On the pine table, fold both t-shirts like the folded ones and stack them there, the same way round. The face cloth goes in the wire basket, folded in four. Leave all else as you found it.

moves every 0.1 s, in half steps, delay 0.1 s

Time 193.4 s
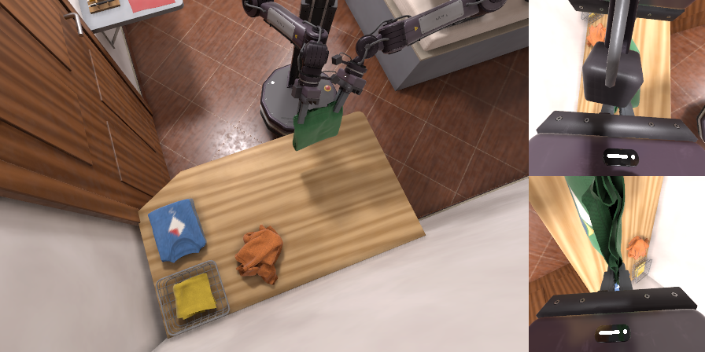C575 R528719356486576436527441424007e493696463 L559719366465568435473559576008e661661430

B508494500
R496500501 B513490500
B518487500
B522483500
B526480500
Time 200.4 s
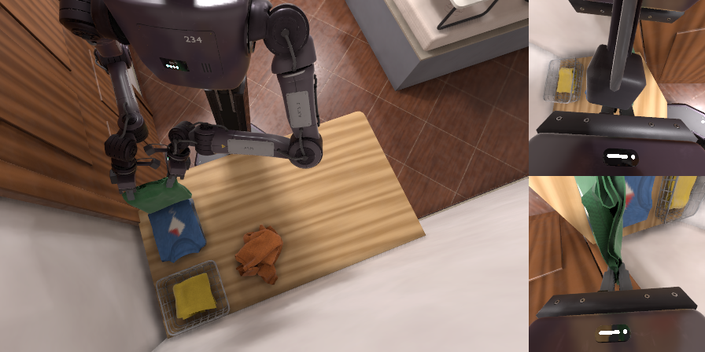C575 R385733293481586452531459414007e376694404 L416732304460577450469541586008e526680318

hold
hold
R502498503502500499500 L502500503
R504498502 L505500504
hold
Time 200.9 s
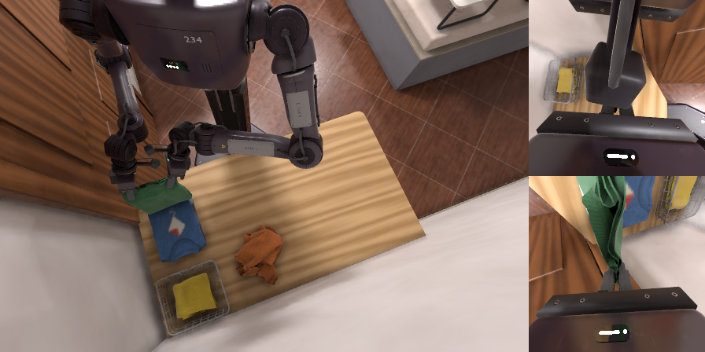C575 R385733293481586453530459414007e376694404 L416733304460577450469541586008e527680318

hold
L501498502
hold
hold
hold
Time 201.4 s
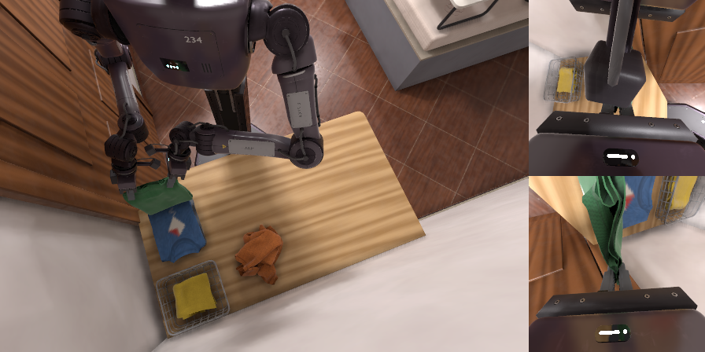C575 R386733293481586453530459414007e376694404 L416733304460577450469541586008e527680318

hold
hold
R502504499501500502500 L502506499
R501512494504500502500 L501512494503500501500
R499518488507500503500 L501518490507500503500e505508511
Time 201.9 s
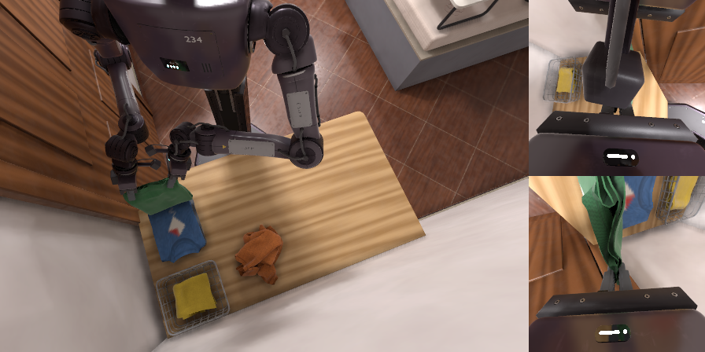C575 R386734293481586453531460414007e376694404 L416734304460577450469540586008e527680318

R502520484507500503500 L503520486508500502500
R505518482507500503500 L505518482508500502500
R508514483507500503500 L509516482507500503500
R511510481507500503500 L513512479507500503500
R512510478507500503500 L512510478508500504500
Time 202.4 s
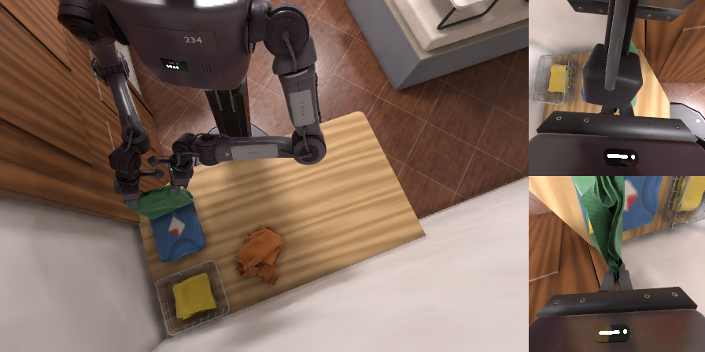C575 R387739288478588459532466411007e374696395 L417739299459579455468534589008e529682321

R512510475507500503500 L511510476508500504500
R512508475508500502500 L511510473507500503500
R512508475508500502500 L513510472507500503500
R512510475507500503500 L513510477507500503500
R512512478507500503500 L512512478507500503500
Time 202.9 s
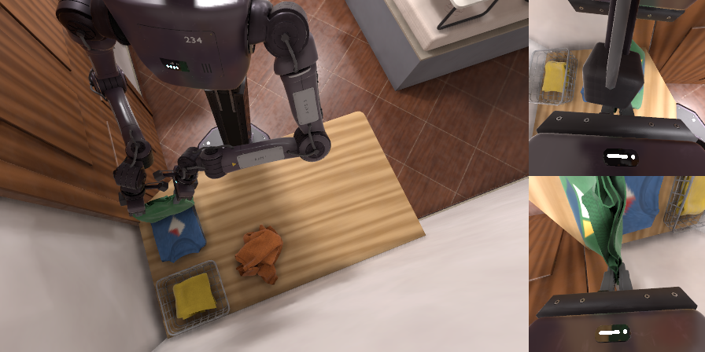C575 R389742280476591465532473409007e373697383 L420742291456581460468527591008e532684324

R510512479506500501500 L510512479507500503500
R510512479506500501500 L511514481507500503500
R513514479507500503500 L510514479507500503500
R513516479507500503500 L510516479506500501500
R510516479506500501500 L511516481506500501500
